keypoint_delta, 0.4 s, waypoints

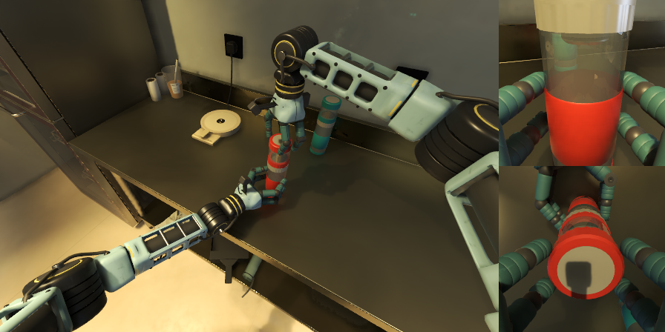R 84 366 440, 0 100 0, -36 0 93, 51, tips 18 -30 131, 19 37 131, -19 34 131, -19 -31 131. L 76 516 440, 78 0 63, 63 0 -78, 50, tips 19 34 131, 19 -32 130, -19 -32 130, -19 34 130. Base. Camera 588, 0 72 69, 100 0 0

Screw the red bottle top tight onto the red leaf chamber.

R500501500471500499530500499t500501500i500500501m500501500r500508500 L499501500491501512510501489t499471492i499543479m501544479r499456481 B500500500
